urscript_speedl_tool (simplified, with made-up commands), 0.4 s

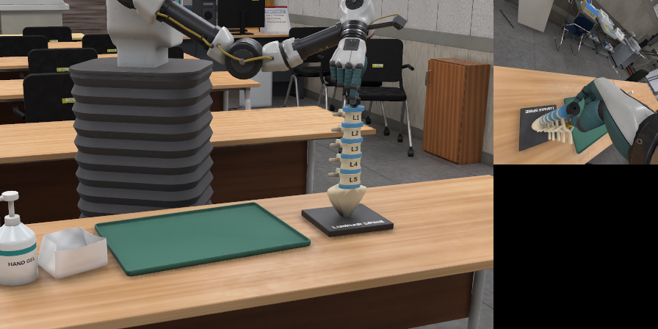R 250 266 1577, 0 100 0, -28 0 -96, 14, tips 15 27 124, 15 66 125, 7 45 63, -10 42 56, -22 42 51. Base. Camera 575, 0 26 97, 100 -1 0

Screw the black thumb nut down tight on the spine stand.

speedl(in_tool([-0.001, 0.000, -0.001, 0.00, 0.01, 0.01]), a=5)
rq_move(255)
set_thumb([-0.002, -0.012, 0.002])
set_index([-0.002, 0.013, 0.003])
set_middle([0.000, 0.000, 0.000])
set_ring([0.001, 0.004, -0.001])
set_little([0.000, 0.000, 0.000])
set_base([0.000, 0.000, 0.000])
